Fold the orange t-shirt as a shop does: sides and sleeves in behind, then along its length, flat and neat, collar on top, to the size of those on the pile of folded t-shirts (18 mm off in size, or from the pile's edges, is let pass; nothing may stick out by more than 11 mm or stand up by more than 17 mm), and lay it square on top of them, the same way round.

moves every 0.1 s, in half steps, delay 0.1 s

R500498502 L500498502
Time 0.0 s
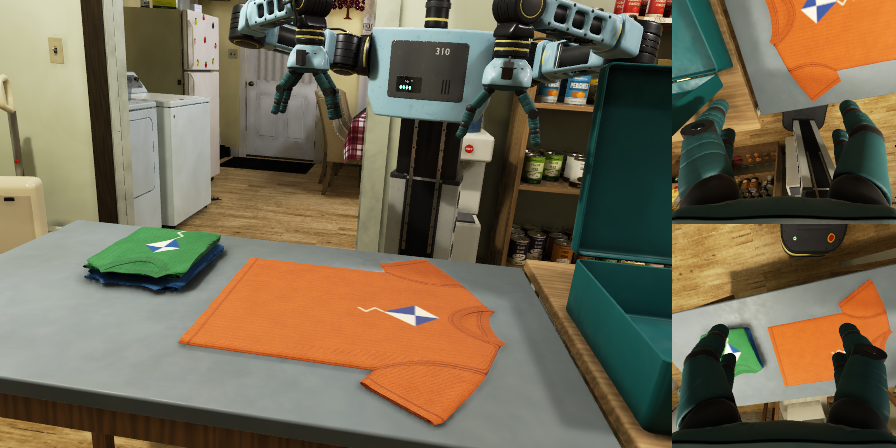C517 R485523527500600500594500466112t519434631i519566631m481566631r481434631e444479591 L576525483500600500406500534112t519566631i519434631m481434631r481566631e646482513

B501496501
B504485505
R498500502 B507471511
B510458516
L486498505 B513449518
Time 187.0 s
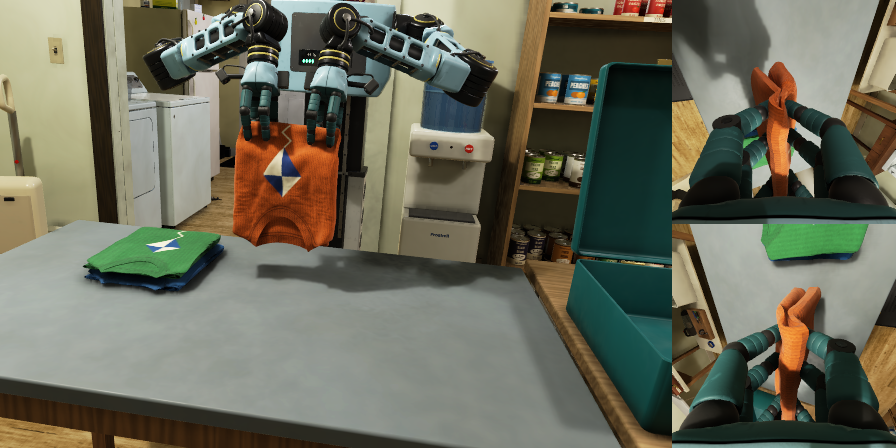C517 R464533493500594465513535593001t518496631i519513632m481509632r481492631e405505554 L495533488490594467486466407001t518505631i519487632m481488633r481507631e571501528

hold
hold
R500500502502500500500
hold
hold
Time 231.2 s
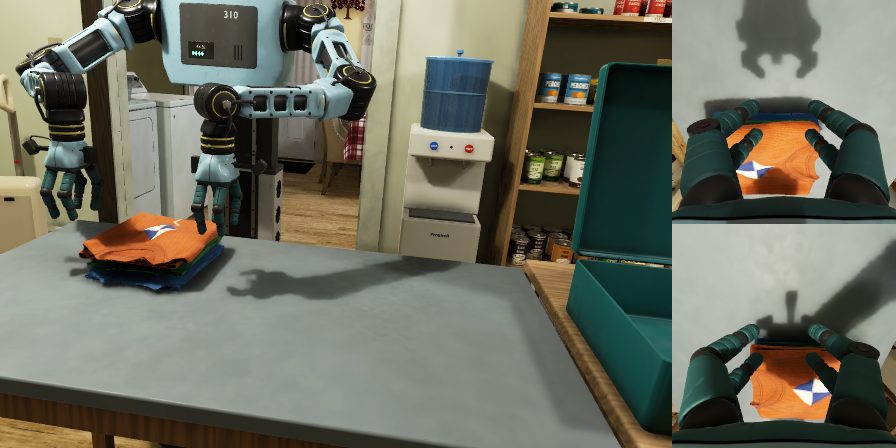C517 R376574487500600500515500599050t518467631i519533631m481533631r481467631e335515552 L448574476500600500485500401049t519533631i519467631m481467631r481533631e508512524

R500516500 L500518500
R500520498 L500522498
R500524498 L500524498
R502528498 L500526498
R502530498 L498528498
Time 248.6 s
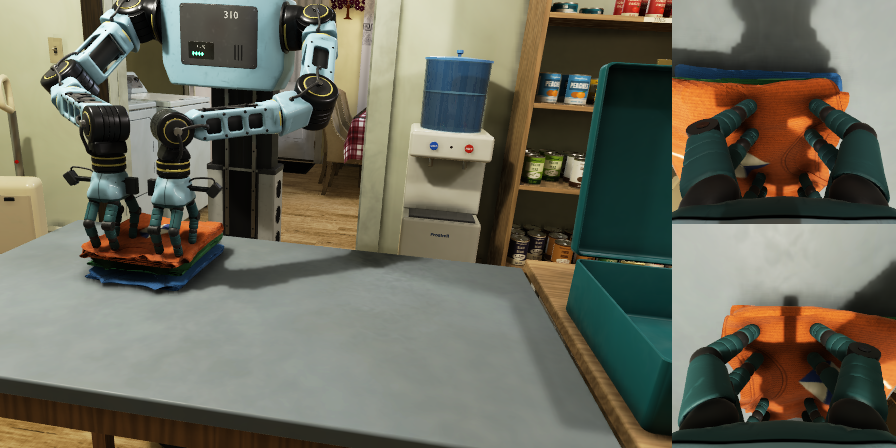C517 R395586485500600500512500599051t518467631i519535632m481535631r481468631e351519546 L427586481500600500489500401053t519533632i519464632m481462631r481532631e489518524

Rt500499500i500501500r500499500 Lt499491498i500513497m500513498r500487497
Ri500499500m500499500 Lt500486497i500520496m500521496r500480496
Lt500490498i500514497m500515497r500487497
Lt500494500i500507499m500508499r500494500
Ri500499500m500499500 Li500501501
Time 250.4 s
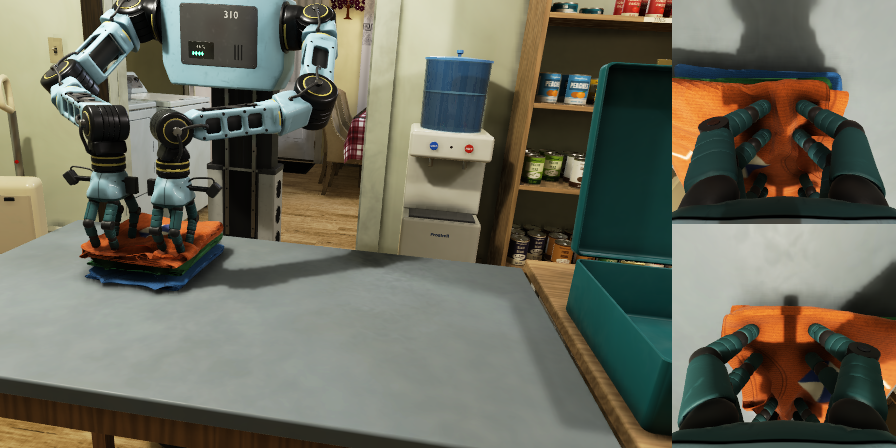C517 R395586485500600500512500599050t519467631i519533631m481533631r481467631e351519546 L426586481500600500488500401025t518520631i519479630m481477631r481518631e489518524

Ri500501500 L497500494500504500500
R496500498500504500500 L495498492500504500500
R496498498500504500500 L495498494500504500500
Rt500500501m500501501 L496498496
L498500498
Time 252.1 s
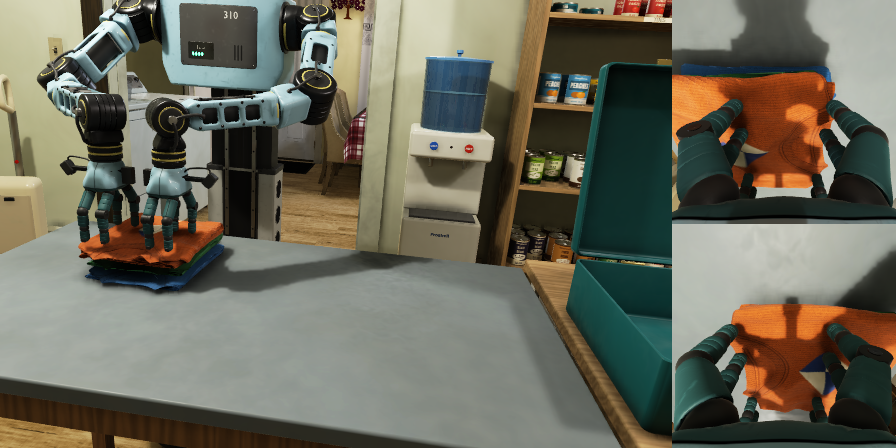C517 R395580484500600500515500599091t519445631i519553631m481554631r481447631e349518546 L425580479500600500485500401088t518552631i519449631m481449631r481552631e488515522

R498448518 L515448515
R498448520t500501500 L518446518
R498448522 L518448520
R498448524 L520450520
R496450526 L520450522
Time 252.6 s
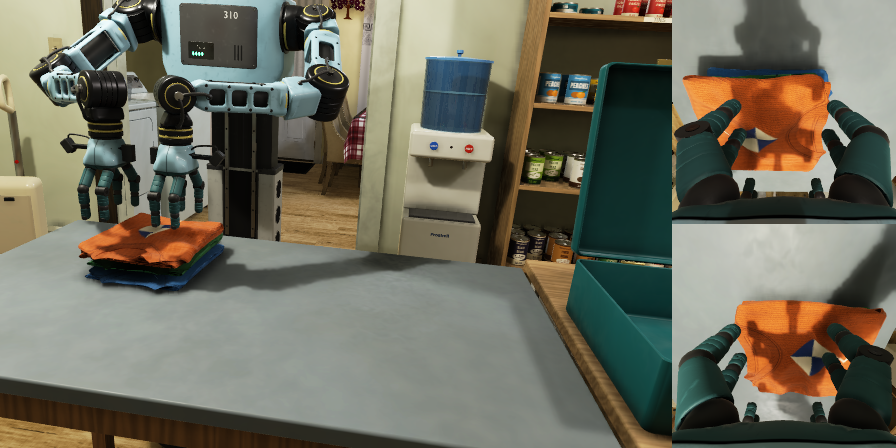C517 R394570487500600500515500599090t519447631i519553631m481553631r481447631e345516546 L428570482500600500485500401089t518553631i519447631m481448631r481553631e494513521

R496452526 L522452522
R497456528 L520456524
R494460527 L520460524
R496466524 L518466522
R496472522 L516472519
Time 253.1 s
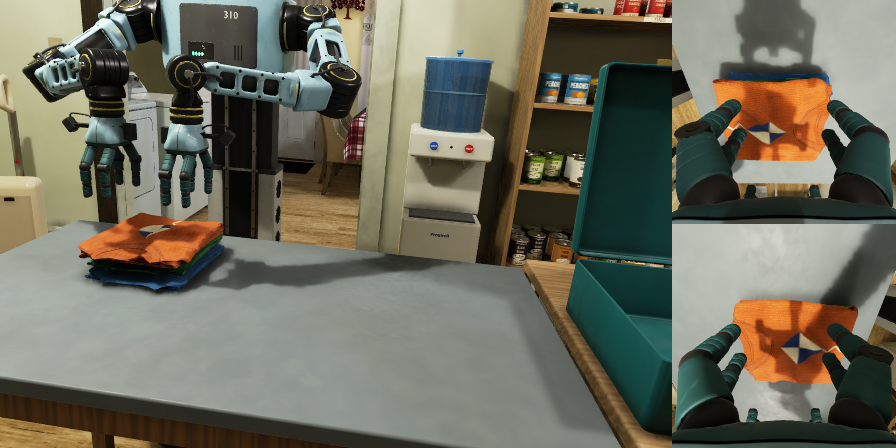C517 R393561492500600500515500599090t519447631i519553631m481553631r481447631e341515547 L433561486500600500485500401089t518553631i519447631m481448631r481553631e500511521

R498480518 L513480515
R497484514 L509484513
hold
hold
R500498504
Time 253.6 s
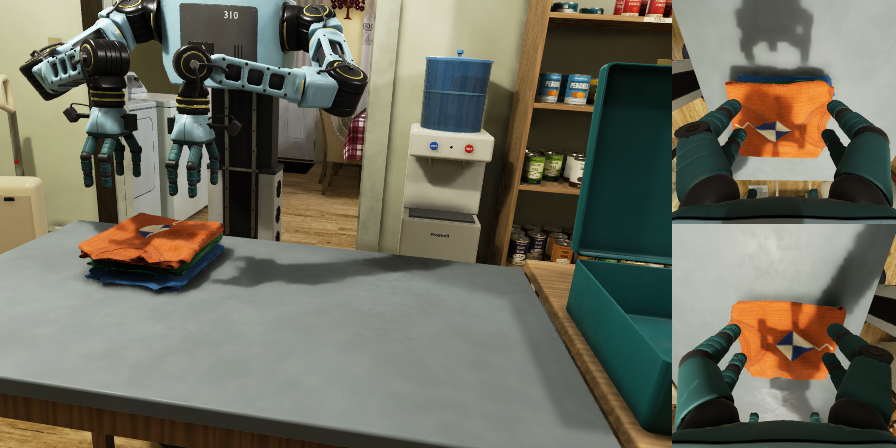C517 R393558495500600500515500599090t519447631i519553631m481553631r481447631e339514548 L435558488500600500485500401089t518553631i519447631m481448631r481553631e503510521

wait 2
L498502500t500495500i500507500m500506500r500494500
L496504498t500488500i500513500m500512500r500488500
L494508497m500512500r500488500
L491512493t500489500i500512500m500512500r500488500
L489516491t500489500i500511500m500511500r500488500
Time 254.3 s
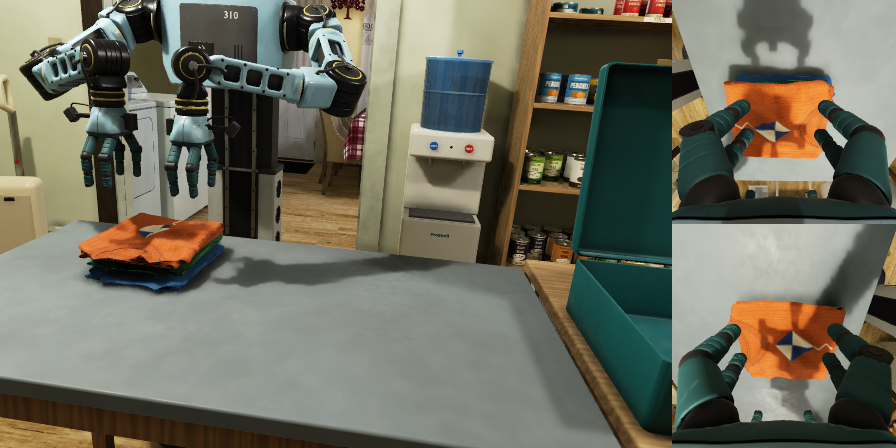C517 R393558495500600500515500599090t519447631i519553631m481553631r481447631e339514548 L434559488500600500485500401068t518542631i519458631m481458631r481543631e503510521

L487520489t500492499i500512499m500512499r500488499
L485526487t500497500i500504500m500504500r500496500
L485530487t500491499i500513498m500513498r500487498
L483534486t500499500i500499500m500500501r500500501
L483536486498500500500m500499500
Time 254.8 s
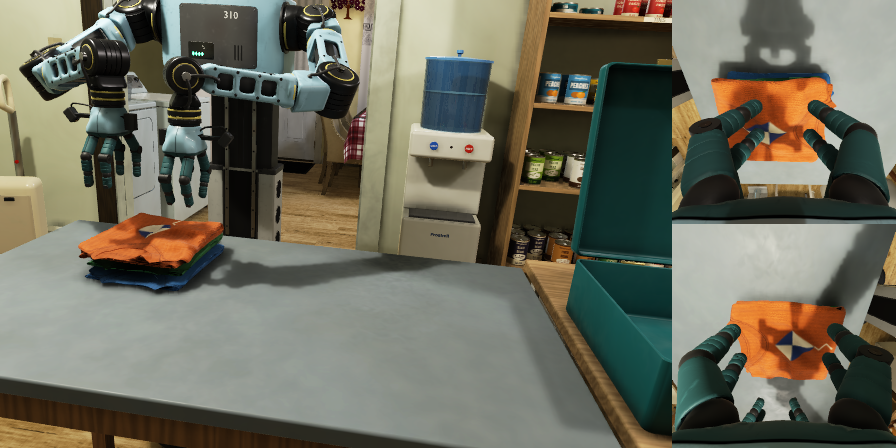C517 R393558495500600500515500599090t519447631i519553631m481553631r481447631e339514548 L431564485500600501485501401040t518529631i519473630m481473631r481528630e498512521

L483538486i500495501
L485538485m500497500
L487540485
L489540485
L489542487
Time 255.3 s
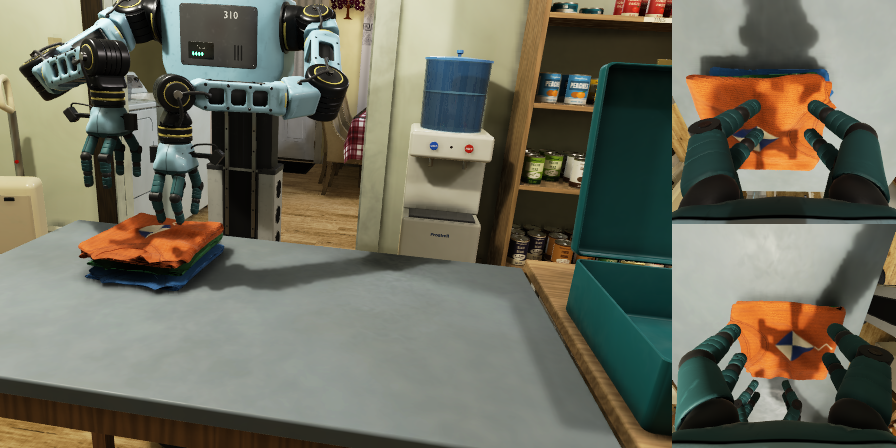C517 R393558495500600500515500599090t519447631i519553631m481553631r481447631e339514548 L428572481500600500485500401048t518532631i519468631m481468631r481532632e493513521

L491542489
L493542491
L495540492
L498538496
L498534500
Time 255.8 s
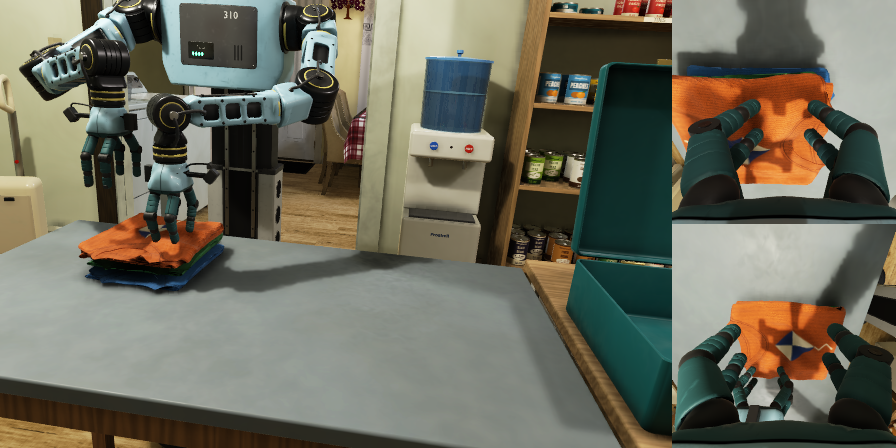C517 R393558495500600500515500599090t519447631i519553631m481553631r481447631e339514548 L426581479500600500485500401048t518532631i519468631m481468631r481532632e488515522

L500528502
L500522502
L500518502
L500514502
hold
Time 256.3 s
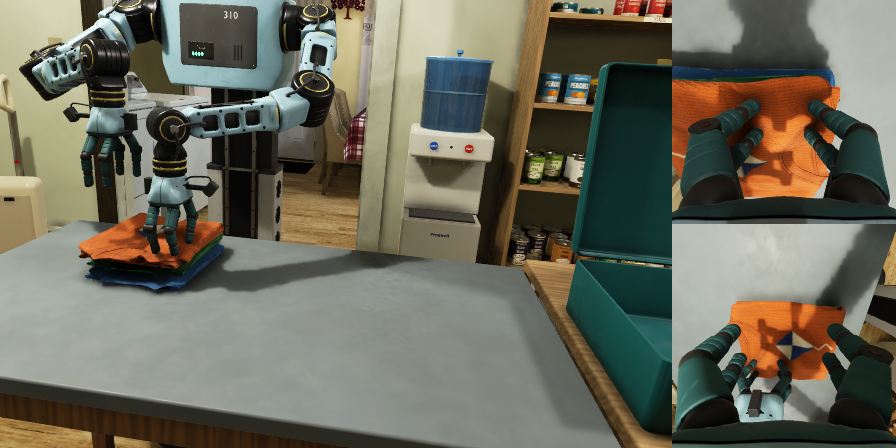C517 R393558495500600500515500599090t519447631i519553631m481553631r481447631e339514548 L426586479500600500485500401048t518532631i519468631m481468631r481532632e487517523

hold
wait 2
L500500500t500507500i500492500m500492500r500507499
L498500498i500491500m500491500
L495498494i500491500m500490500
L495498494i500493500m500492500r500504500
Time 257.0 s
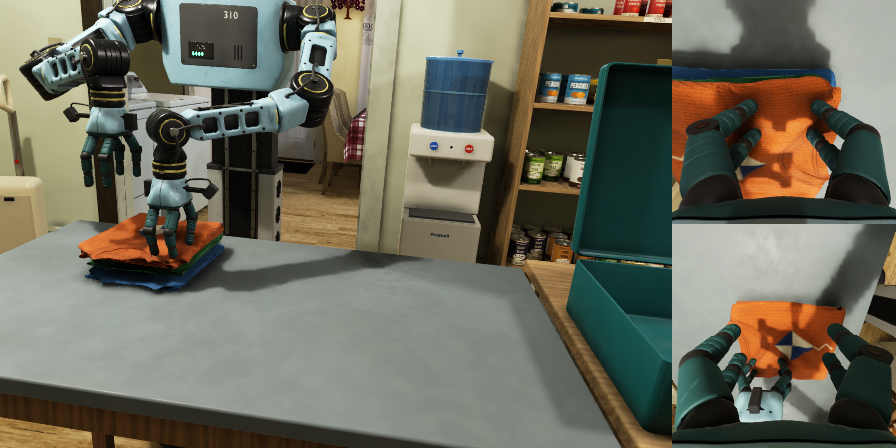C517 R393558495500600500515500599090t519447631i519553631m481553631r481447631e339514548 L426586479500600500485500401057t518537631i519463631m481464631r481536631e487517523

L493498495r500502500
L493500495
hold
Li500500499m500499500
Li500501500m500501500
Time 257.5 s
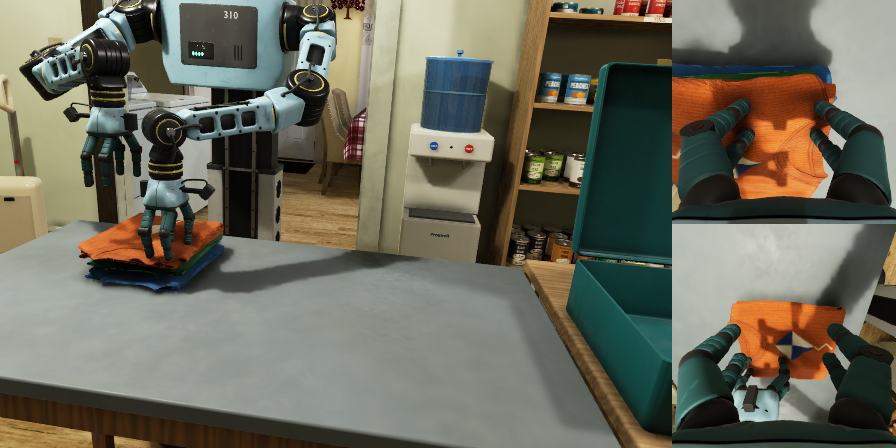C517 R393558495500600500515500599090t519447631i519553631m481553631r481447631e339514548 L424586477500600500485500401066t518539631i519457631m481457631r481539631e484516523

Lt500496500i500505500m500505500r500494500
Lt500491500i500513500m500513500r500487499
Lt500488499i500518499m500518499r500482498
Li500513499m500514499r500487498
Lt500493499i500508499r500492499
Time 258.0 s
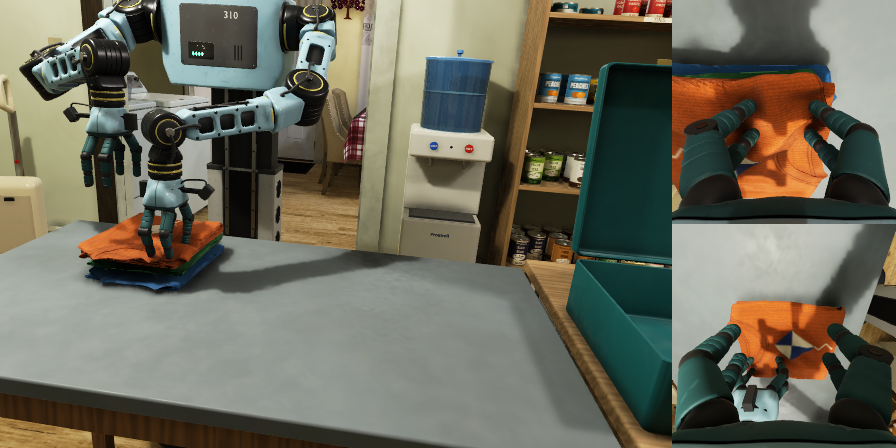C517 R393558495500600500515500599090t519447631i519553631m481553631r481447631e339514548 L424586477500600500485500401048t518531631i519467631m481466631r481529630e484516523

Lt500495500
Li500502500r500499501
hold
Lm500501500
Li500500501
Lt500500501
Lr500501500
Lm500500501
Lt500499500r500500501
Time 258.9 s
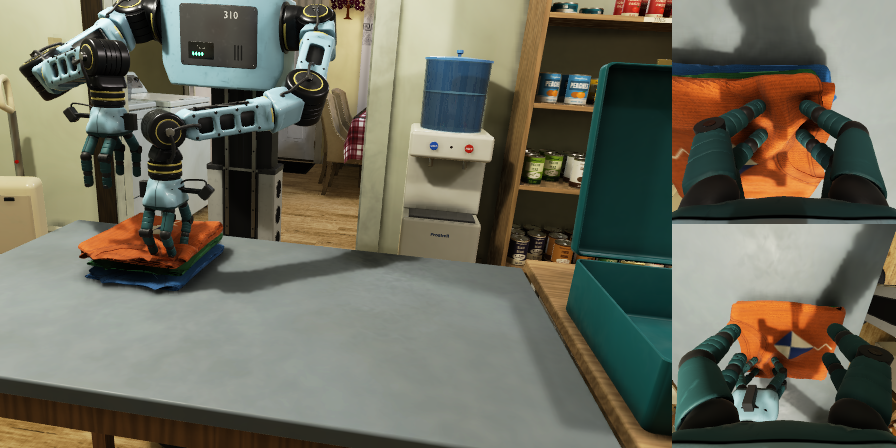C517 R393558495500600500515500599090t519447631i519553631m481553631r481447631e339514548 L424586477500600500485500401033t518523631i519473631m481473631r481522631e484516523

hold
Lm500501500
hold
Lt500499500m500502500
hold
Li500501500
hold
Lr500499500
hold
Li500501500
hold
Lt500499500
hold
Lt500508500i500492500m500492500r500507500
Lt500520500i500489500m500489500r500515501
Lr500515501
Lr500515500
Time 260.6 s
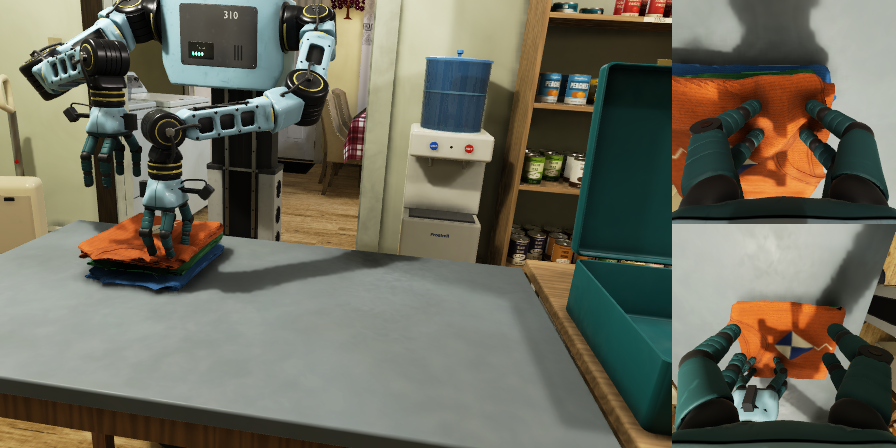C517 R393558495500600500515500599090t519447631i519553631m481553631r481447631e339514548 L424586477500600500485500401055t518537631i519466631m481466631r481531632e484516523

hold
hold
hold
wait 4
L500492502
L500486502
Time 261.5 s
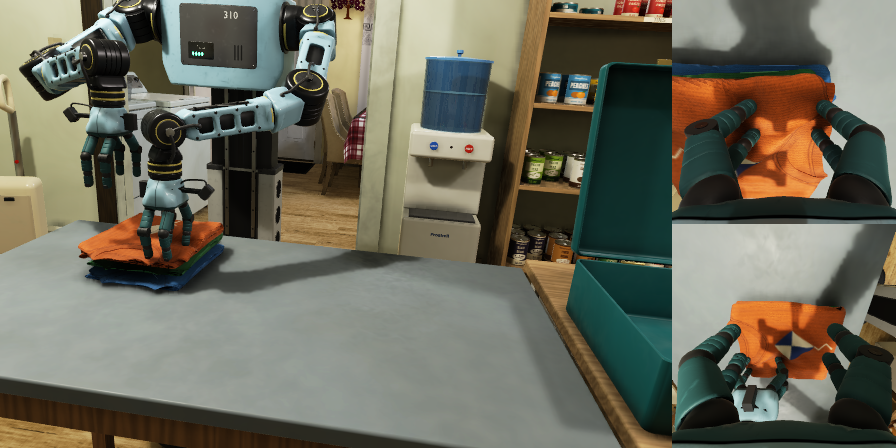C517 R393558495500600500515500599090t519447631i519553631m481553631r481447631e339514548 L424586477500600500485500401061t518541631i519464631m481464631r481540631e484516523

L500476502
L500468502
L500458502
L502452504
L505446506
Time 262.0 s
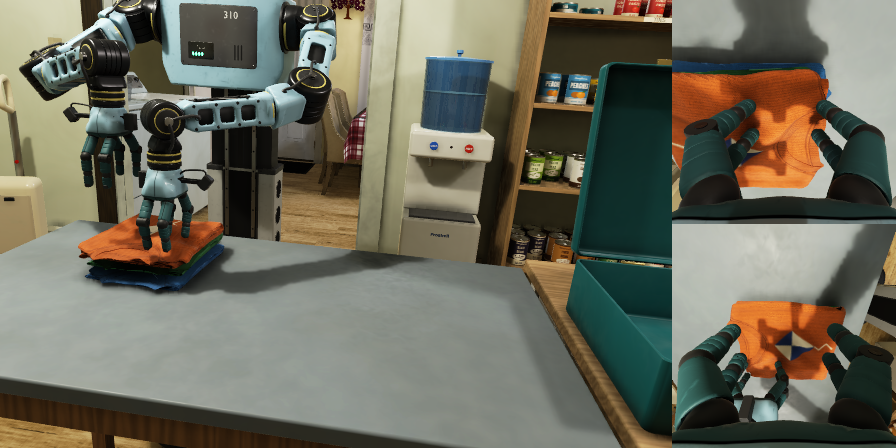C517 R393558495500600500515500599090t519447631i519553631m481553631r481447631e339514548 L424580477500600500485500401062t518541631i519463631m481463631r481541631e486514522

L509444509
L511442515
L518442520
L522444526
L527446532
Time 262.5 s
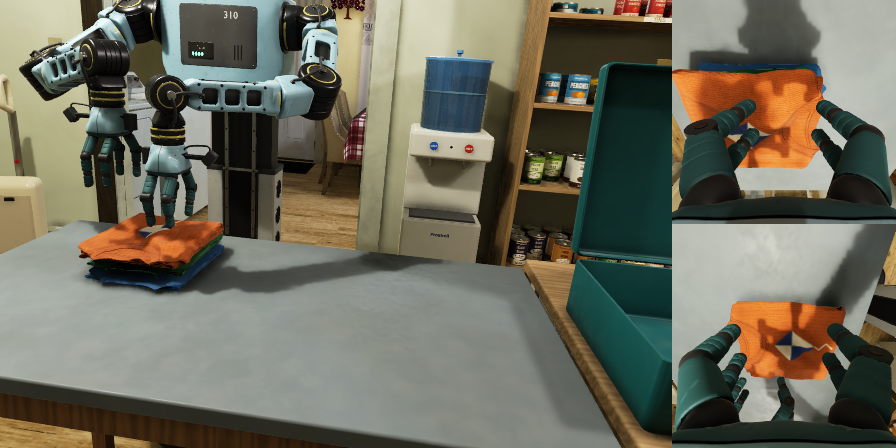C517 R393558495500600500515500599090t519447631i519553631m481553631r481447631e339514548 L426570479500600499485499401062t518541631i519463631m481463631r481541631e490513520

L529450535
L531454535
L529462535
L527468532
L523476528
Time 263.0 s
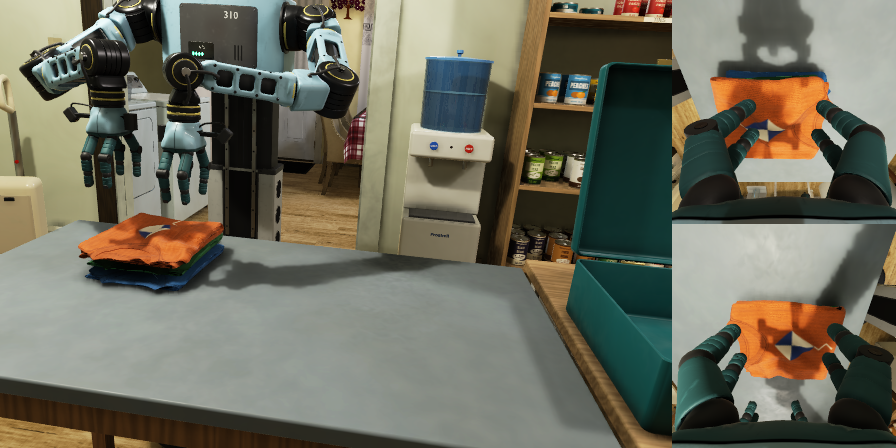C517 R393558495500600500515500599090t519447631i519553631m481553631r481447631e339514548 L432560486500600499485499401062t518541631i519463631m481463631r481541631e500511521

L518482520
L511488515
hold
hold
hold
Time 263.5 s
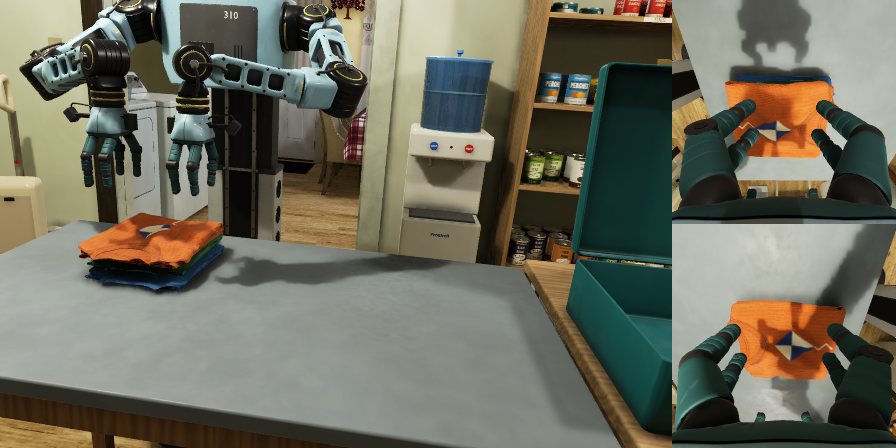C517 R393558495500600500515500599090t519447631i519553631m481553631r481447631e339514548 L434558489500600500485500401062t518541631i519463631m481463631r481541631e503511522

hold
L500502500t500495500i500505500m500505500r500495500
L498502498
L496506496t500495500i500505500m500505500
L495508494t500495500i500505500m500505500r500495500
L493510493t500495500i500505500m500505500r500495500
L493512491t500495500i500505500m500505500r500495500
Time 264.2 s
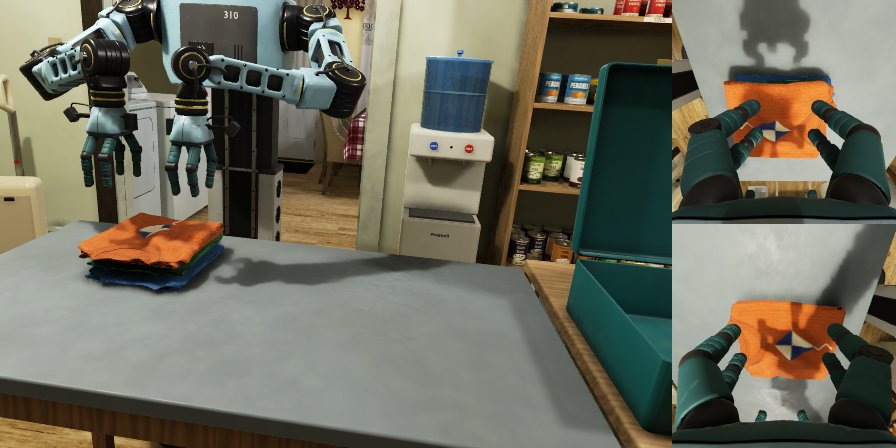C517 R393558495500600500515500599090t519447631i519553631m481553631r481447631e339514548 L434559488500600500485500401051t518535631i519468631m481468631r481536631e502511521

L491514489t500495500i500505500m500506500r500495500
L491518487t500495500i500505500m500506500r500495500
L489520485t500495500i500505500m500506500r500495500
L489522485t500495500i500505500m500506500r500494500
L489524485t500495500i500505500m500506500r500494500
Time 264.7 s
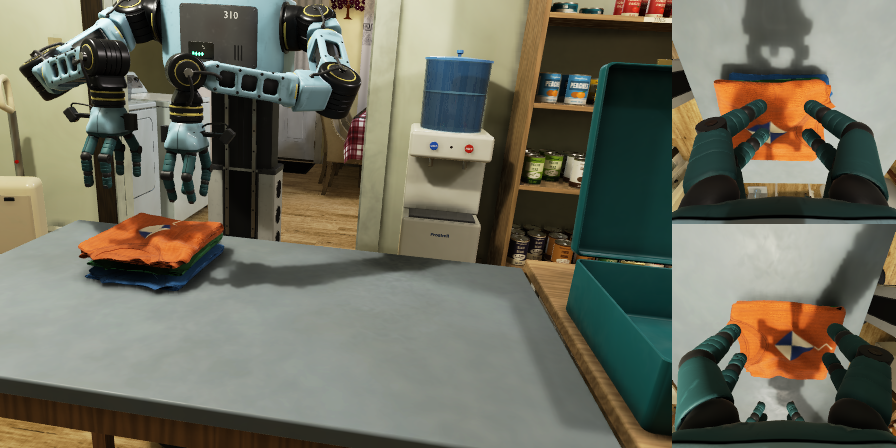C517 R393558495500600500515500599090t519447631i519553631m481553631r481447631e339514548 L432562485500600500485500401036t518528631i519475631m481476631r481529631e499512521

L491524485t500495500i500505500m500506500r500494500
L491526485t500495500i500505500m500506500r500494500
L491526485t500495500i500505500m500506500r500494500
L491526485t500495500i500505500m500506500r500494500
L491524485t500495500i500505500m500506500r500494500
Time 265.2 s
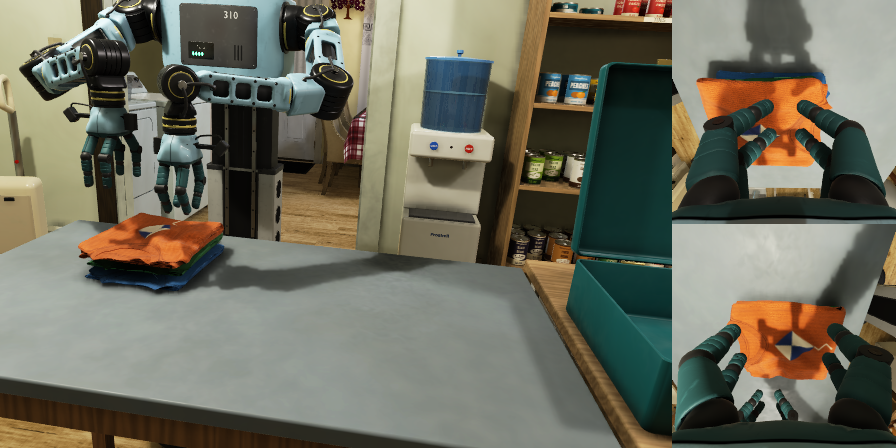C517 R393558495500600500515500599090t519447631i519553631m481553631r481447631e339514548 L430567482500600500485500401022t518520631i519482631m481484631r481520631e496512521

L493524487t500495500i500505500r500494500
L493526487t500495500i500505500r500494500
L493526489t500495500i500504500r500494500
L495526488t500497500i500501500m500501500r500498500
L495526488t500493497i500512495m500512495r500488495
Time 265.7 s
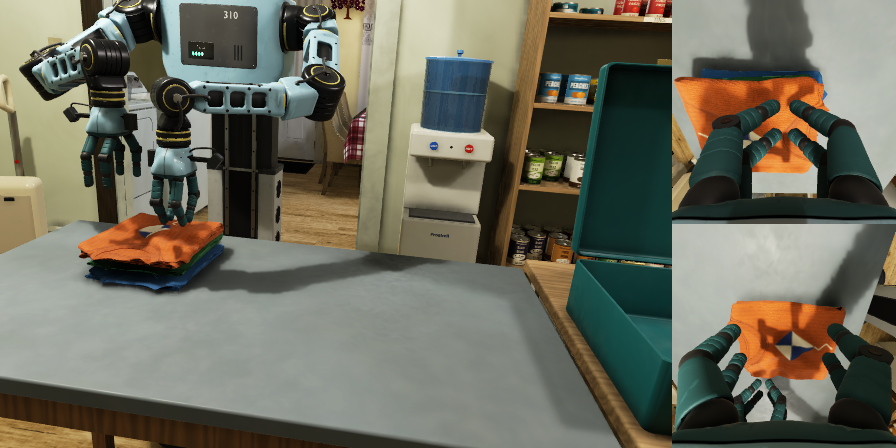C517 R393558495500600500515500599090t519447631i519553631m481553631r481447631e339514548 L428572478500600500485500401007t518512631i519489631m481490631r481512631e492513521

L495528488t500499499i500502499m500502499r500498499
L495528488t500493497i500511495m500511495r500488495
L495530488t500489495i500517491m500518490r500481490
L497528490t500486493i500521488m500522487r500477487
L497528490t500493497i500512494m500513493r500486493
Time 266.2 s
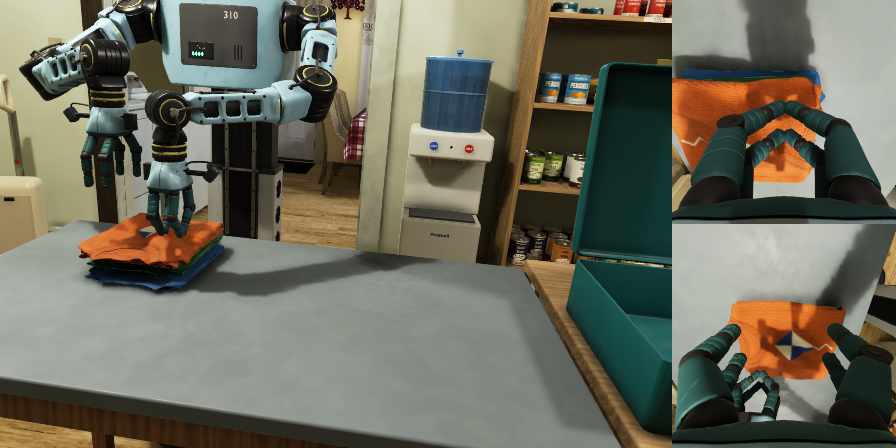C517 R393558495500600500515500599090t519447631i519553631m481553631r481447631e339514548 L427578476500600500485500401000t518507629i519496629m481495630r481506630e488514521

L499528490t500503502i500494502m500495501r500504501
L499526490t500504502i500493502m500494501r500505501
L499524490i500494502m500495501
L497520492i500497501
L499518494m500499501r500501501
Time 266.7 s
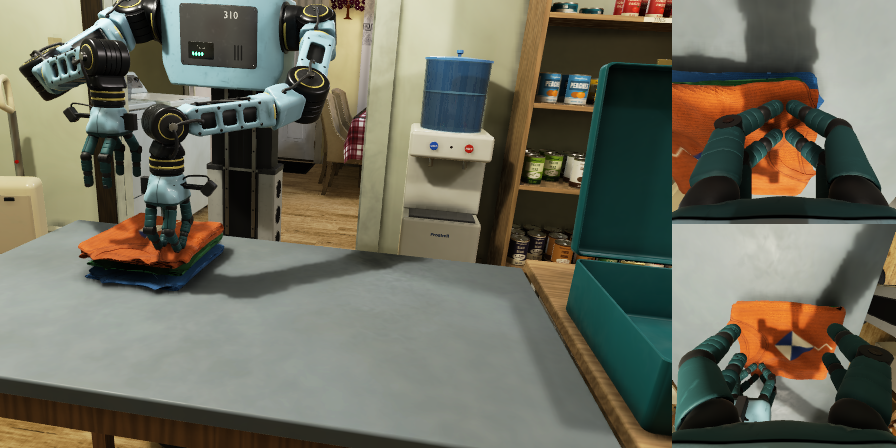C517 R393558495500600500515500599090t519447631i519553631m481553631r481447631e339514548 L426584473500600500485500401003t518510631i519491630m481490630r481510630e484515522

L500514496t500499500
L500510498t500499499i500502499m500502499r500498499
L500508498t500491496i500514494m500514493r500486493
L502506496t500484492i500524487m500524487r500476487
L502502496t500484492i500524486m500524486r500476486
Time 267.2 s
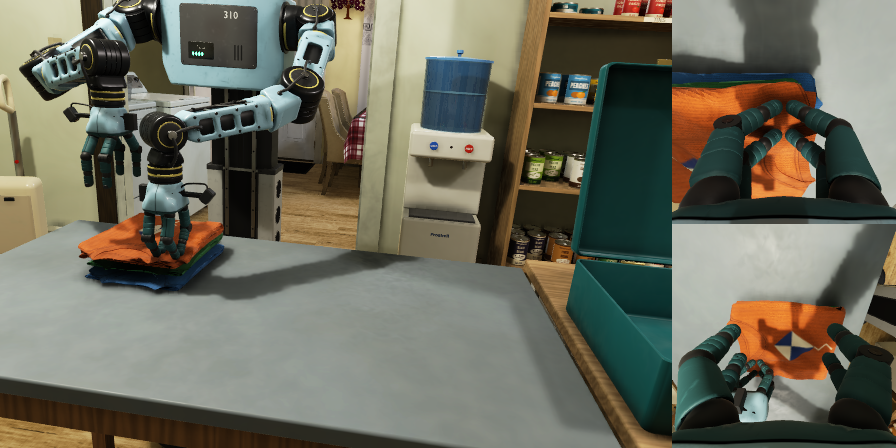C517 R393558495500600500515500599090t519447631i519553631m481553631r481447631e339514548 L426587472500600500485500401000t518507629i519495629m481494629r481506629e481515522

L499500494t500486493i500521487m500521487r500479488
L499500494t500488494i500519489m500520489r500481489
L499500494t500489495i500517490m500518490r500483491
L499498492t500490496i500516492m500516492r500485492
L499498492t500491496i500515492m500515492r500486493
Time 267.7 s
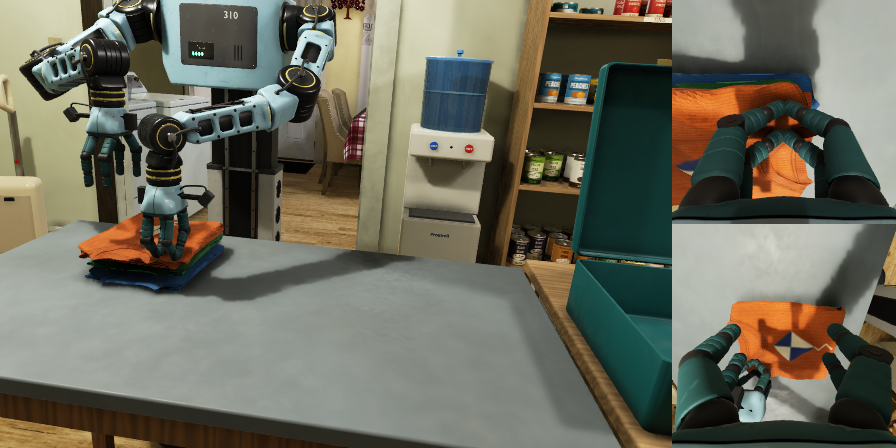C517 R393558495500600500515500599090t519447631i519553631m481553631r481447631e339514548 L426588470500600500485500401000t518506629i519495629m481494629r481505629e479514522

L499498492t500492496i500514493m500514493r500487493
L499500494t500493497i500512494m500512494r500489495
L499500494t500494497i500510495m500511495r500490495
Lt500495498i500509496m500510496r500492496
Li500508496m500509496
